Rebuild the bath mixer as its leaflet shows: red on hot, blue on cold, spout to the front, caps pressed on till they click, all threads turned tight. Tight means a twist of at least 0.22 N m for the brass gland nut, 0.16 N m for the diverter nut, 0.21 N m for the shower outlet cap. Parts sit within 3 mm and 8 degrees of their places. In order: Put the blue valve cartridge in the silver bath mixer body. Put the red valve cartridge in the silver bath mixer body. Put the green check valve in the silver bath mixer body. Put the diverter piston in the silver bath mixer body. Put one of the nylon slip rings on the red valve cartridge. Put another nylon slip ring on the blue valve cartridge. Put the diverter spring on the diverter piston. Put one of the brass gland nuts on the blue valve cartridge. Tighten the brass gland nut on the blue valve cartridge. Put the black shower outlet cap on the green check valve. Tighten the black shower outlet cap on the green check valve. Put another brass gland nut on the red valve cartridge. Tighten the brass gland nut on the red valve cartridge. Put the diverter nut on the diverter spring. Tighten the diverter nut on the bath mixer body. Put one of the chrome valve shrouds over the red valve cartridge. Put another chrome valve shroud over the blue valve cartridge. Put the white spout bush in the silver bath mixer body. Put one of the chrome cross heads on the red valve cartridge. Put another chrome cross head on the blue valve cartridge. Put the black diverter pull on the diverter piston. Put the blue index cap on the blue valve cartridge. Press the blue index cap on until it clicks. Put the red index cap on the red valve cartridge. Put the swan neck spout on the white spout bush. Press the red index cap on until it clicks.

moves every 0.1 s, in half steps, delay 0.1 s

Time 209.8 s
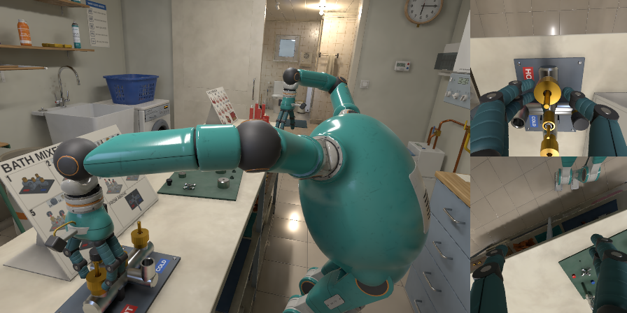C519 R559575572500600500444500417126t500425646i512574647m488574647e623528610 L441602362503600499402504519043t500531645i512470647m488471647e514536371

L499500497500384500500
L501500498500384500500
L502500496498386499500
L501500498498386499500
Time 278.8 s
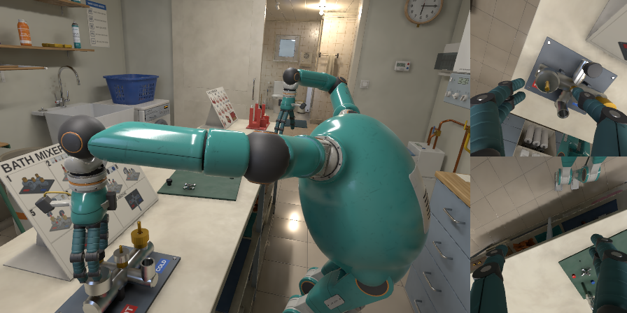C519 R559575572500600500444500417126t500425646i512574647m488574647e623528610 L442590363498600499481501598075t500547646i512455647m488455647e517540368

L519460579498512499500e507504495
L525470604499516497500
L527486618501520498500
L529502621501520498500
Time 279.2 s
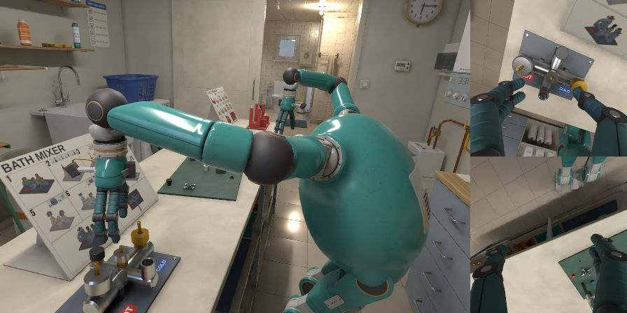C519 R559575572500600500444500417126t500425646i512574647m488574647e623528610 L447582381499600498492502600075t500547646i512455647m488455647e519540367

L530510624500520500500
L530516624503520499500
L530518624503520499500
L529516621501520498500
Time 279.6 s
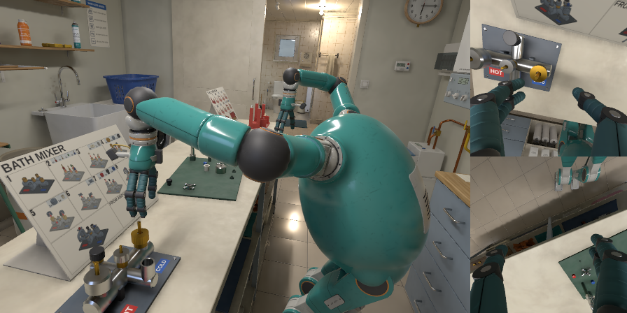C519 R559575572500600500444500417126t500425646i512574647m488574647e623528610 L453585408498600498507502600075t500547646i512455647m488455647e517539368

L529516623501520498500
L530518624503520499500
L529518621503520499500
L529516621500522500500
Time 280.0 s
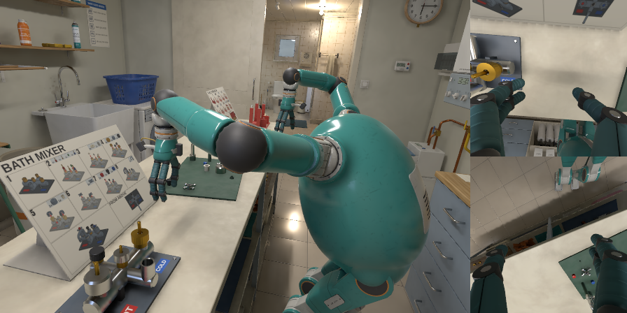C519 R559575572500600500444500417126t500425646i512574647m488574647e623528610 L460588434498600499522502598075t500547646i512455647m488455647e508538374

L529516623500520500500e434494566
L530516624501520498500e437488574
L529514621503520499500
L529516621502520501500
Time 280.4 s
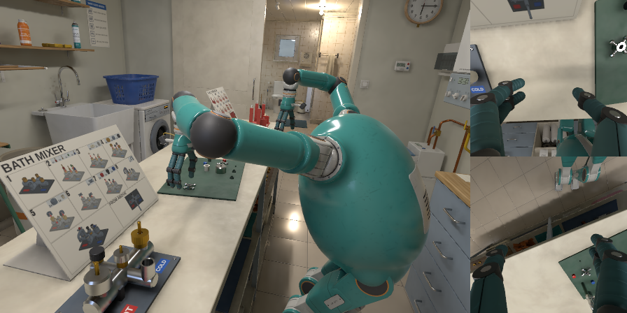C519 R559575572500600500444500417126t500425646i512574647m488574647e623528610 L467592461499600498536502593075t500547646i512455647m488455647e494537388

L529516621500520500500
L529516621500520500500
L529518621500520500500
L531516622503520499500e469502614
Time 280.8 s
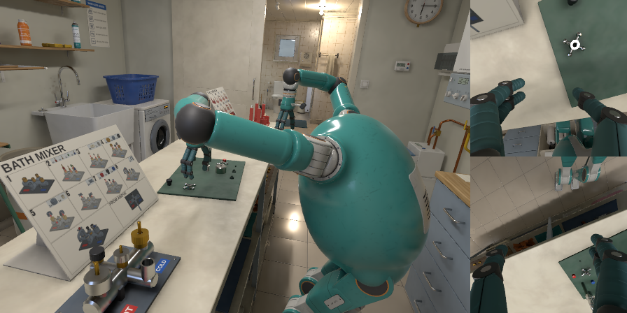C519 R559575572500600500444500417126t500425646i512574647m488574647e623528610 L473595487498600498550503587075t500547646i512455647m488455647e482536410

L531516622503520499500e478502616
L529516621502520501500e488502619
L529516621500520500500
L530516624502520501500
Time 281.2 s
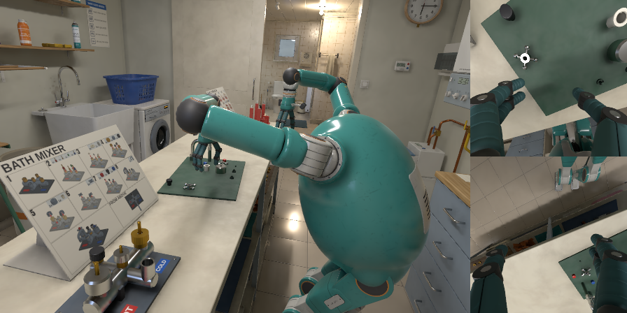C519 R559575572500600500444500417126t500425646i512574647m488574647e623528610 L480599513498600498562502578075t500547646i512455647m488455647e477537436

L529518621502520501500
L529522619502520501500
L527526609502518501500
L523528594502514501500
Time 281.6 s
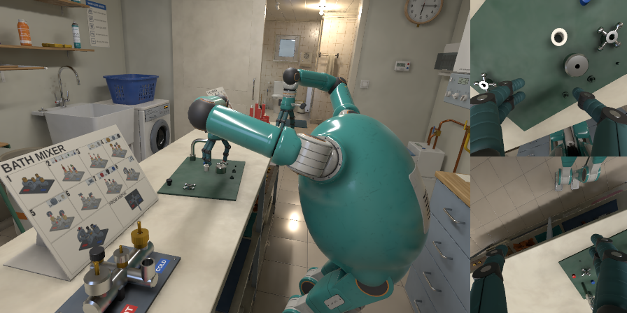C519 R559575572500600500444500417126t500425646i512574647m488574647e623528610 L487603539499600499573502568075t500547646i512455647m488455647e480541462

L517524566502510501500
L510518538502506501500
L503510517
hold
